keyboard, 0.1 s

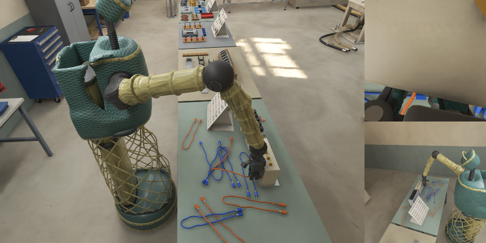R 351 1080 781, 6 100 0, 1 0 -100, 15. Base. Camera 1141, -3 65 76, 100 5 0

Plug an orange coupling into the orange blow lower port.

> d1 r1 x14
